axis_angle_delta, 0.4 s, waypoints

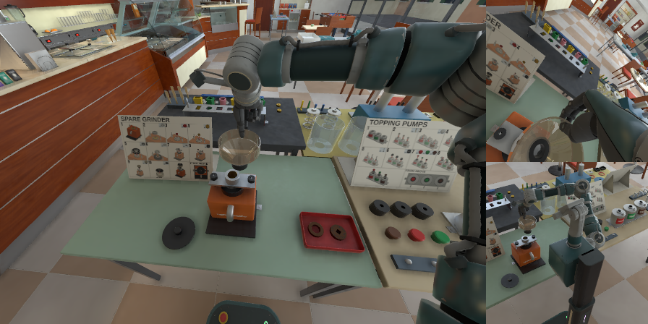R 548 50 338, -12 -1 -99, 99 1 -12, 0, tips 16 40 124, 24 51 124, 7 51 125, -10 43 56, -22 42 51. Base. Head 6 46. Camera 134 7 637, 69 7 -72, 10 -99 0

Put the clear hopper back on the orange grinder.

position: -0.6 2.8 -2.1; rotation: 0.88 0.47 0.08 0.2; thumb: 0.5 4.1 -2.5; index: -0.5 -1.7 -1.0; middle: -0.3 -2.2 -1.5; ring: 0.0 0.0 0.0; little: 0.1 0.0 0.0
base: 0.0 0.0 0.0
